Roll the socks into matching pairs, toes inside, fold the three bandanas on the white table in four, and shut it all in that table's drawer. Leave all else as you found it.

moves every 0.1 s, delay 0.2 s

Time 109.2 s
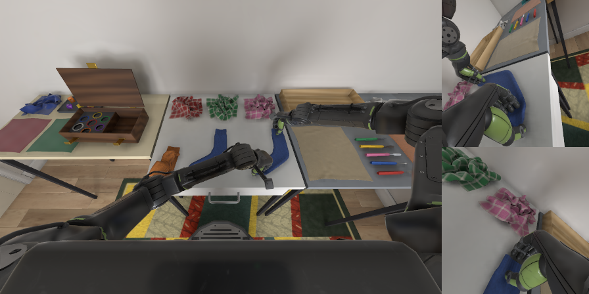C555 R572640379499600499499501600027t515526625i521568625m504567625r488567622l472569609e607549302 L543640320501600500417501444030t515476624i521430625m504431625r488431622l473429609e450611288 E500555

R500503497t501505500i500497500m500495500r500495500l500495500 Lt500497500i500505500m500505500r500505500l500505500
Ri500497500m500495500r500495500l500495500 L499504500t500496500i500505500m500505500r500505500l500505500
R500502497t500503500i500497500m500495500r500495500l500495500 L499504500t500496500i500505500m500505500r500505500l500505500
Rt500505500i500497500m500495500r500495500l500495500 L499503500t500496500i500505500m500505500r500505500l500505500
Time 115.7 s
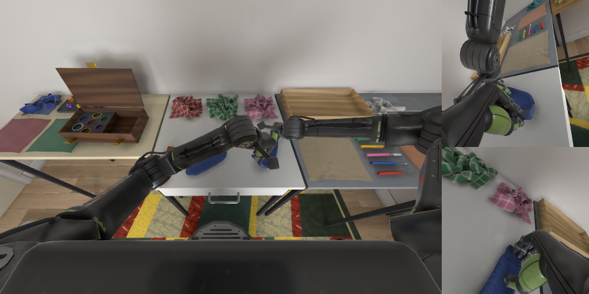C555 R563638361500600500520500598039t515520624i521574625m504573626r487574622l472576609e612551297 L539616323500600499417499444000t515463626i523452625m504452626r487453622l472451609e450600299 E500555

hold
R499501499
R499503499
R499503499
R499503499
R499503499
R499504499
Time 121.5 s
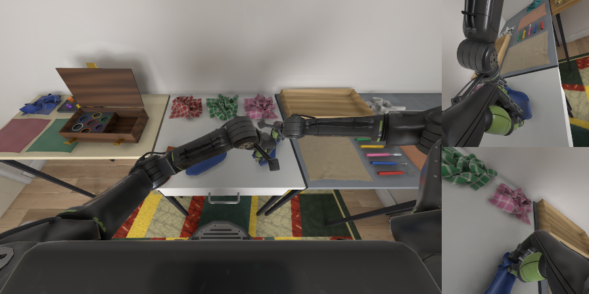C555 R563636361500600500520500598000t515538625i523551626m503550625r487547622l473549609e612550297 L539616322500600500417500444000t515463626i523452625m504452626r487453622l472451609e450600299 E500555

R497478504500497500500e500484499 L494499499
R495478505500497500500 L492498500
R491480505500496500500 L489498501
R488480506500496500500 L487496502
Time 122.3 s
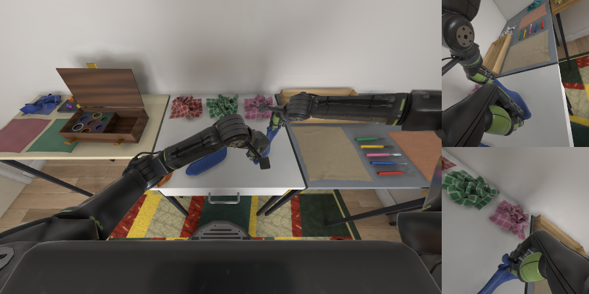C555 R558619366500600500510500599000t515538625i523551626m503550625r487547622l473549609e611541297 L532614323500600500417500444000t515463626i523452625m504452626r487453622l472451609e444600299 E500555

R493495502 L492499501
hold
hold
hold
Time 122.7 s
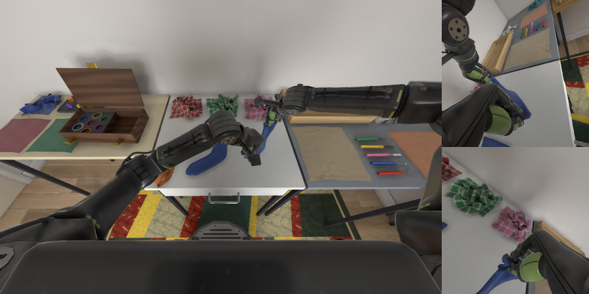C555 R554615368500600500507500600000t515538625i523551626m503550625r487547622l473549609e609539299 L528613324500600500417500444000t515463626i523452625m504452626r487453622l472451609e441600299 E500555

R492499501 L492501500
R483497503500499500500 L484501502
R478496505500498500500e484495512 L479501503
R476497505501497500500e483494512 L477500503
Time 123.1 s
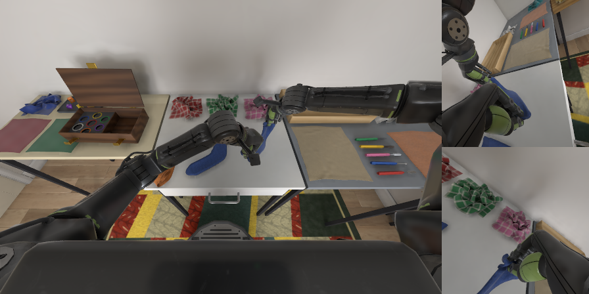C555 R553615368500600500507500600000t515538625i523551626m503550625r487547622l473549609e608539299 L527613324500600500417500444000t515463626i523452625m504452626r487453622l472451609e439600299 E500555

R474498505 L475500503
R472499505500498500500 L473501503
R469499506500497500500 L471501504
R466499506501497500500 L468501505
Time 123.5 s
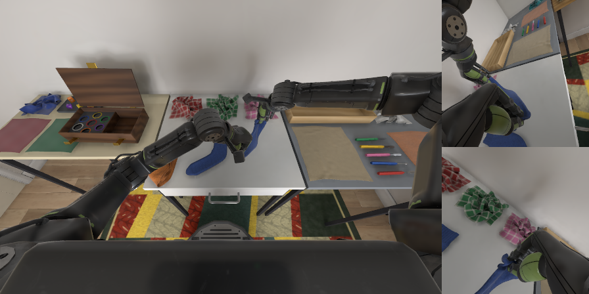C555 R543613370500600500504500600000t515539625i523551626m503550625r487547622l473549609e602538304 L518613326500600500417500444000t515463626i523452625m504452626r487453622l472451609e432600297 E500555

R465502505501498500500 L466501505
R464504504e469501515 L465502504
R465506504 L467503504
R467508504 L468504504
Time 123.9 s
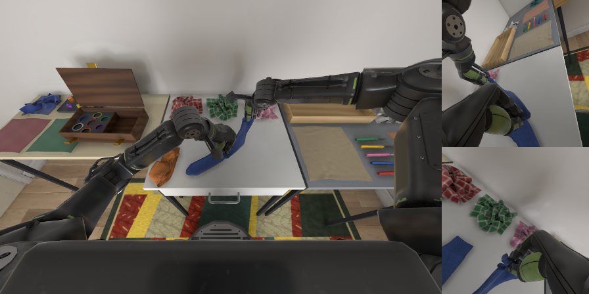C555 R529613373500600500500500600000t515539625i523551626m503550625r487547622l473549609e592539310 L504613328500600500417500444000t515463626i523452625m504452626r487453622l472451609e420599293 E500555

R470511504500500500500 L471505503
R472512503 L473505503
R475512502 L476505503
R478512502e478507505 L479505502
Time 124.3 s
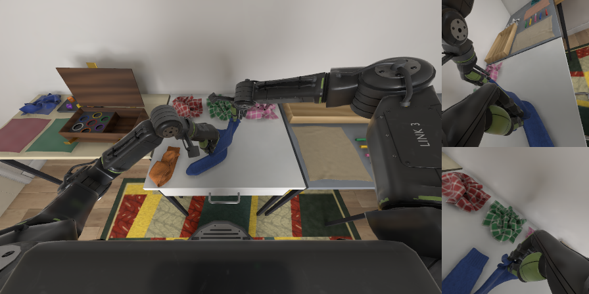C555 R515616375500600500500500600000t515539625i523551626m503550625r487547622l473549609e579541315 L491614330500600500417500444000t515463626i523452625m504452626r487453622l472451609e409598287 E500555

R481512501e480507504 L481504502
R484510500e483506503 L484504502
R491506500 L491503501501500500500
hold
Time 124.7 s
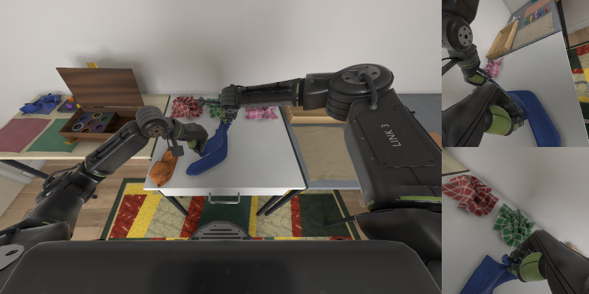C555 R505622376500600500500500600000t515539625i523551626m503550625r487547622l473549609e570546318 L481616331500600500417500444000t515463626i523452625m504452626r487453622l472451609e401596281 E500555

R501501499
hold
hold
hold
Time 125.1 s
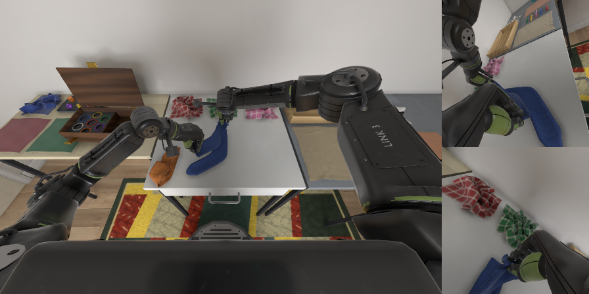C555 R503623376500600500500500600000t515539625i523551626m503550625r487547622l473549609e567547318 L479616332500600501417501444000t515463626i523452625m504452626r487453622l472451609e399596280 E500555

R501500499
R502500499
L502501499
hold
hold
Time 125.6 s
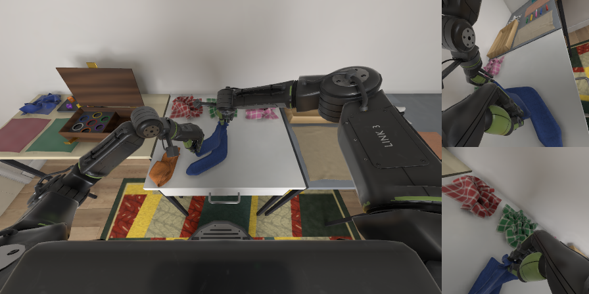C555 R503623376500600500500500600000t515539625i523551626m503550625r487547622l473549609e567547318 L479616332500600501417500444000t515463626i523452625m504452626r487453622l472451609e399596280 E500555

hold
R499504499498500500500 L502501498
R498508500496500500500 L505501497
R497511500495500500500 L507502497
R497513501494500500500 L507502497
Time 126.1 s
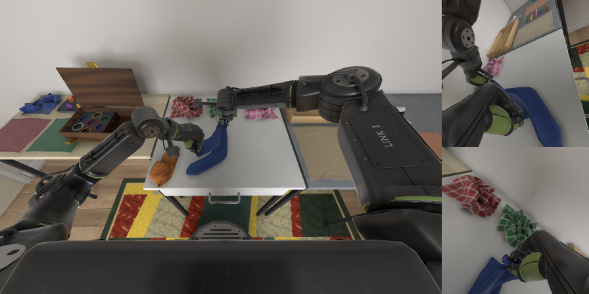C555 R503623376500600499500501600000t515539625i523551626m503550625r487547622l473549609e567547318 L479617331500600501417500444000t515463626i523452625m504452626r487453622l472451609e400596280 E500555

R497515500493499501500 L507502497499500501500
R498516500492499501500 L508503497
R500517500493500500500 L508503497
R500517500494500500500 L507504496
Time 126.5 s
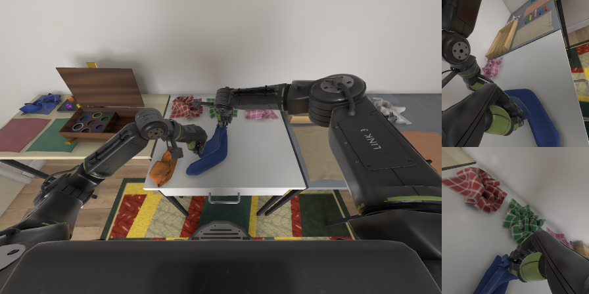C555 R501629376500600490499510600000t515539625i523551626m503550625r487547622l473549609e563551318 L482617330500600500417500444000t515463626i523452625m504452626r487453622l472451609e402597281 E500555

R500516500495500500500 L506504497
R501514500495500500500 L505504498
R501512500496500500500 L505503498
R501510500497500500500 L504503497
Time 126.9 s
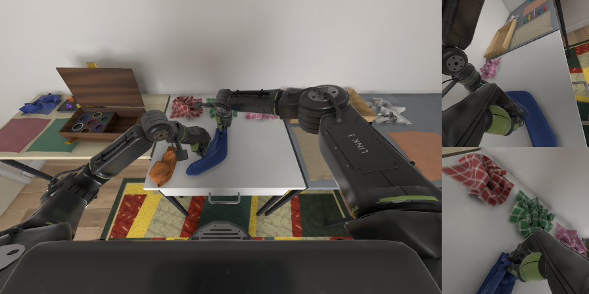C555 R501636376500598480499520598000t515539625i523551626m503550625r487547622l473549609e559557318 L485619329499600500417499444000t515463626i523452625m504452626r487453622l472451609e404598282 E500555

hold
R501503498
hold
L501501500
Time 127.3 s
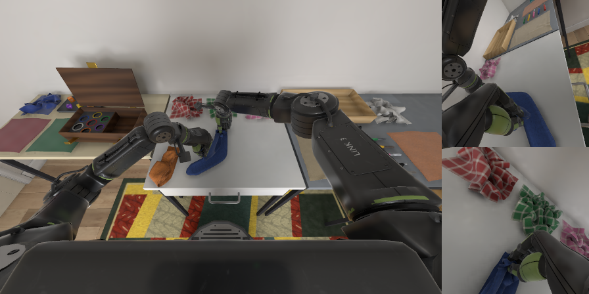C555 R501639377500597476499524597000t515538625i523551626m503550625r487547622l473549609e557560318 L486619329499600500417499444000t515463626i523452625m504452626r487453622l472451609e404599282 E500555

hold
hold
R501504497500501500500t502519493i497490496m501496498r500502500l499501500e499497500
R501505495t501507497i498500499m501504499r500507500l500505500 L501501499500500499500
R501504494497500500500t500494499i499511500m501511500r499520502l499516500
